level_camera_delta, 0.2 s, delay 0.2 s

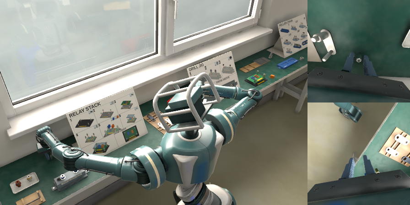R 247 1099 1286, 0 100 1, -99 0 17, 28. L -569 1202 1065, -8 99 14, -90 -1 -43, 28. Base. Camera 1229, 0 61 79, 100 0 0

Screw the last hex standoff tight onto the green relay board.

R500500500 L500502500500500500472 B500500500
